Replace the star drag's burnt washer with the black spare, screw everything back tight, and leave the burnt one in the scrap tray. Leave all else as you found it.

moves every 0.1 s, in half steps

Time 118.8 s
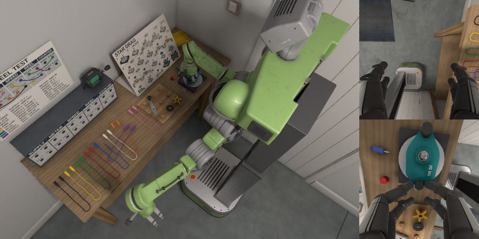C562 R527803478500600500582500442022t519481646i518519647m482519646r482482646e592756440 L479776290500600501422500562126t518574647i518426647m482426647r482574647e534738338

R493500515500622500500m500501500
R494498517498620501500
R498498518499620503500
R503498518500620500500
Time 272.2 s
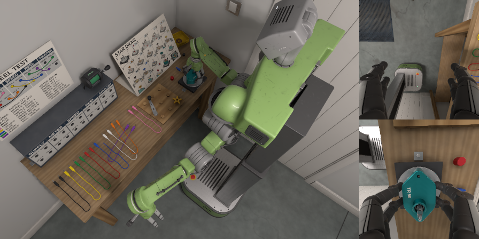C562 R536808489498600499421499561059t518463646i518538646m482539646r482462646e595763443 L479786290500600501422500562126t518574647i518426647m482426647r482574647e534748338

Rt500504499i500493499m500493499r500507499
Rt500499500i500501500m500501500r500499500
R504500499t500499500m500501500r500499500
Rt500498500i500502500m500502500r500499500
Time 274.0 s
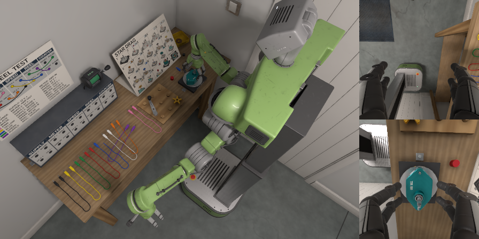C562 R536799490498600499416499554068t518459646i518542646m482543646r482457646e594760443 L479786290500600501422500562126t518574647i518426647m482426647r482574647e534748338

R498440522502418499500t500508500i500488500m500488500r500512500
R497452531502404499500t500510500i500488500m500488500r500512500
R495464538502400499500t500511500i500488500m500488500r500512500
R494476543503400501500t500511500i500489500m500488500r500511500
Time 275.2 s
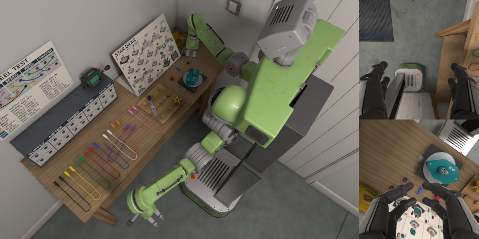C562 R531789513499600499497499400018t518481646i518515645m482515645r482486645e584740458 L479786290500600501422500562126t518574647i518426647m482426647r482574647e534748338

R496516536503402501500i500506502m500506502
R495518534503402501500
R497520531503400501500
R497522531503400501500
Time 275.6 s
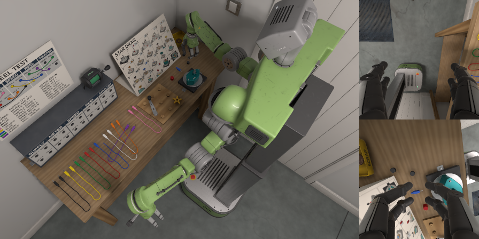C562 R530793520499600499564499423025t518479646i518520647m482520647r482479646e581737463 L479786290500600501422500562126t518574647i518426647m482426647r482574647e534748338

R497528531503402501500
R498532530503402501500
R498536529503400501500
R496540525503400501500e489484521 Le500502500
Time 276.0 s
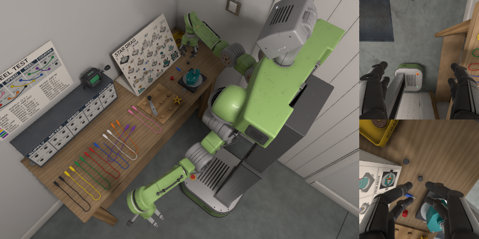C562 R529800526500600499599500485025t518479646i518521647m482521647r482479646e579735468 L479786290500600501422500562126t518574647i518426647m482426647r482574647e534748338

R498546522501404502500e490496519
R499548515501416502500e493508515
R501548508501430502500e495514508
R501538504503454501500
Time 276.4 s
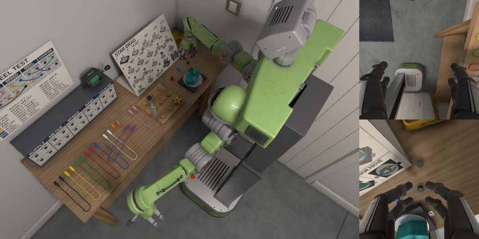C562 R528810530500600499589500545025t518479646i518521647m482521647r482479646e577735472 L479786290500600500422500562126t518574647i518426647m482426647r482574647e534749338

R503530501503478501500
R502516499501492502500
hold
hold
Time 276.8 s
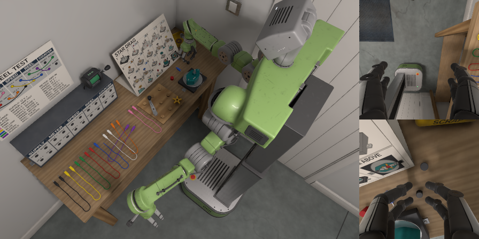C562 R528814530499600499584501554025t518479646i518521647m482521647r482479646e576736472 L479786290500600501422500562126t518574647i518426647m482426647r482574647e534749338

hold
R502514499
R502528499
R502530499
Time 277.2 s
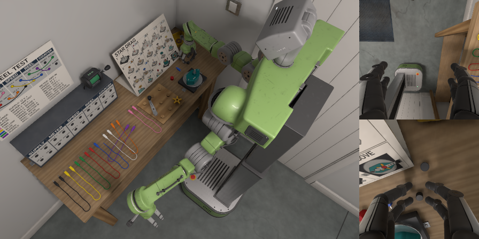C562 R528818530500600499584501554025t518479646i518521647m482521647r482479646e576738472 L479786290500600501422500562126t518574647i518426647m482426647r482574647e534749338

R502520499
R502512499
hold
R502498499
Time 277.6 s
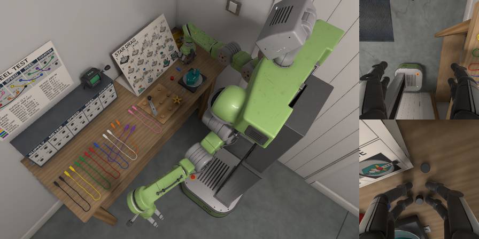C562 R528820530499600499584501554025t518479646i518521647m482521647r482479646e576739473 L479786290500600501422500562126t518574647i518426647m482426647r482574647e534749338

hold
Rt500502500i500497500m500497500r500502500
Rt500508500i500495500m500495500r500508500
Rt500505500i500495500m500495500r500510500
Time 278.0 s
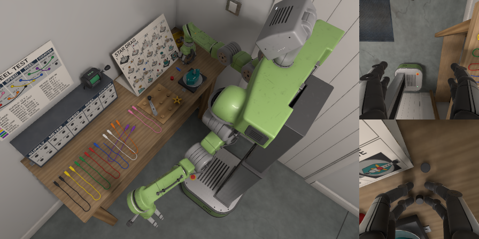C562 R528820530499600500584501554021t518482647i518519647m482519647r482481646e576739473 L479786290500600501422500562126t518574647i518426647m482426647r482574647e534749338

Rt500505500i500495500m500495500r500505500
Rt500504500i500495500m500494500r500505500
Rt500501500i500498499m500497499r500503499
Rt500503498i500494497m500492497r500508497
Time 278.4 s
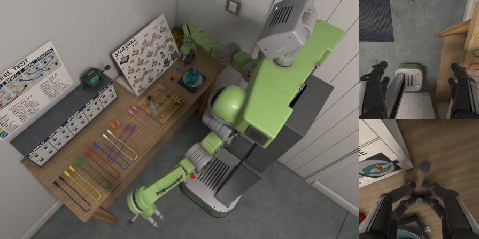C562 R528820530499600500584501554010t518487646i518513646m482516647r482485647e576739473 L479786290500600501422500562126t518574647i518426647m482426647r482574647e534749338

Rt500506497i500489495m500486494r500514494
Rt500509496i500486494m500483492r500518492
Ri500490496
hold
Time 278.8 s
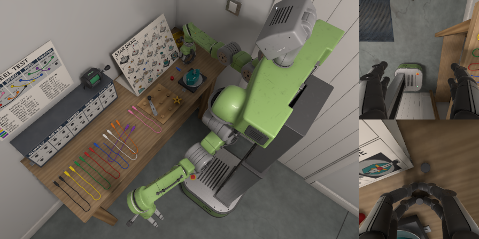C562 R528820530499600499584501554000t518492644i518505643m482515646r482486646e576739473 L479786290500600501422500562126t518574647i518426647m482426647r482574647e534749338

Rt500498500i500503501m500493497r500508497
Rt500496501i500506502m500496498r500505498
hold
Rt500499501i500502501m500492498r500508498
Rt500505498i500493497m500486495r500514494
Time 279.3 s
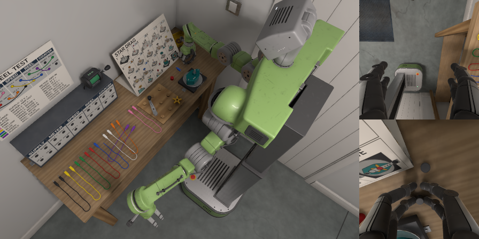C562 R528820530499600500584501554005t518489645i518510644m482516646r482486646e576739473 L479786290500600501422500562126t518574647i518426647m482426647r482574647e534749338

Rt500508497i500489495m500483493r500517492
Ri500491496m500483493
Rt500501499i500498499m500487495r500512495
Rt500496502i500506503m500495499r500504499
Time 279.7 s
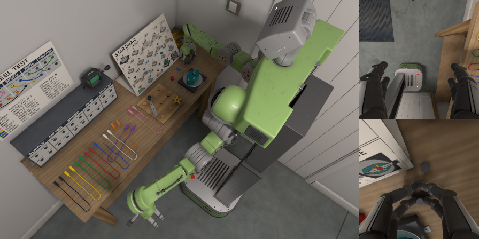C562 R528820530499600500584501554000t518493644i518505642m482516646r482487646e576739473 L479786290500600501422500562126t518574647i518426647m482426647r482574647e534749338

Rt500496502
Ri500505502
Rt500502499i500496498m500489496r500511496
Rt500507497i500489495m500482493r500517493
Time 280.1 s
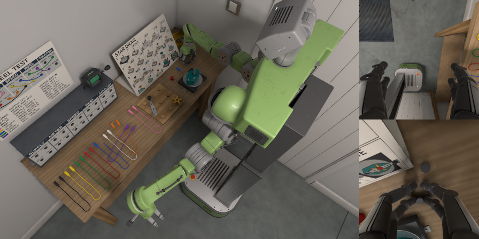C562 R528820530499600500584501554005t518489645i518510645m482516647r482486646e576739473 L479786290500600501422500562126t518574647i518426647m482426647r482574647e534749338

hold
Rt500505498m500483493
Rt500498500i500503501m500492497r500507497
Rt500496501i500506502m500495498r500505498
hold
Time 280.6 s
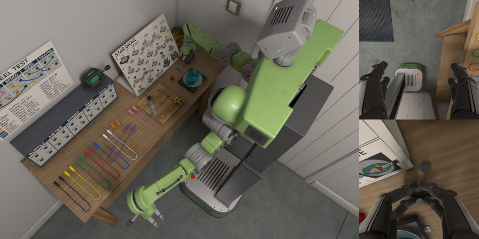C562 R528820530499600500584501554002t518490644i518508644m482516647r482486646e576739473 L479786290500600501422500562126t518574647i518426647m482426647r482574647e534749338

Rt500499500i500501500m500492497r500508497
Rt500505498i500493497m500486494r500514494
Rt500508497i500489496m500483493r500517493
Rt500506498i500491497m500483493
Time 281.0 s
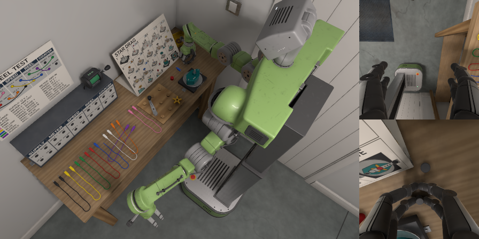C562 R528820530499600500584501554000t518493644i518505643m482515646r482487646e576739473 L479786290500600501422500562126t518574647i518426647m482426647r482574647e534749338

Rt500501499i500498499m500487495r500513495
Rt500496502i500506503m500495499r500505499
Ri500506502
hold
Rt500503499i500497499m500489496r500511496
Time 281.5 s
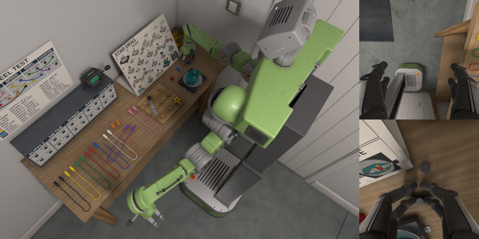C562 R528820530499600500584501554004t518489645i518509645m482516647r482486647e576739473 L479786290500600501422500562126t518574647i518426647m482426647r482574647e534749338

Rt500507496i500489495m500483492r500517492
hold
Rt500504498m500483493
Rt500498501i500503501m500492497r500507497
Rt500496502i500506502m500495499r500504498
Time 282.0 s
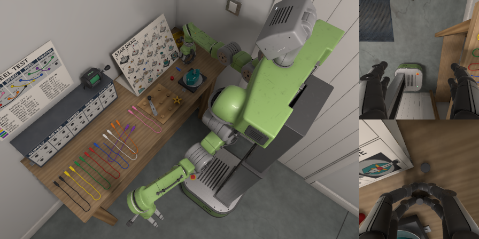C562 R528820530499600500584501554000t518492644i518505643m482515646r482487646e576739473 L479786290500600501422500562126t518574647i518426647m482426647r482574647e534749338

hold
Rt500499501i500501501m500493498r500508498
Rt500505498i500493497m500486494r500514494
Rt500507497i500489496m500483493r500517493
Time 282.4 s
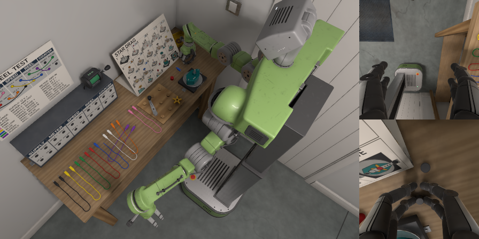C562 R528820530499600500584501554001t518490645i518508644m482516646r482486646e576739473 L479786290500600501422500562126t518574647i518426647m482426647r482574647e534749338

Rt500506497i500491496m500483493r500517493
Rt500501499i500498499m500487495r500513495
Rt500496502i500506503m500495499r500505499
R502496499
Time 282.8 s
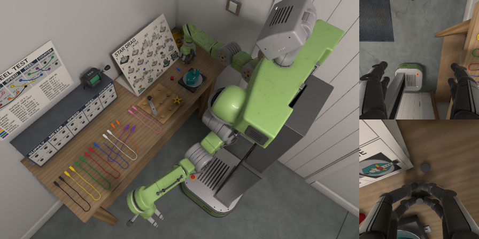C562 R528820530499600500584501554001t518491645i518507644m482516647r482486647e576739473 L479786290500600501422500562126t518574647i518426647m482426647r482574647e534749338

R502486499i500505502
R502472499t500503499i500497498m500489496r500511496
R505456496t500508497i500489495m500483493r500517493
R507444491500502500500i500489495m500483493r500517493
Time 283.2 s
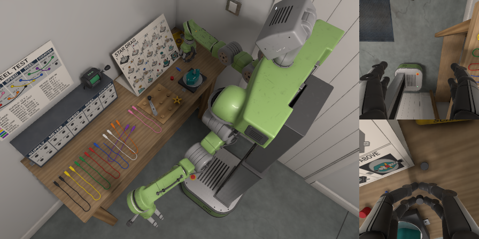C562 R528813530499600500584501554000t518493644i518505643m482515646r482487647e577737471 L479786290500600501422500562126t518574647i518426647m482426647r482574647e534749338

R515434477500504500500i500493497m500483493
R522428462499506498500t500497500i500503501m500492497r500507497
R531430446499506498500t500495501i500506502m500495498r500505498
R538434435497508499500t500496501
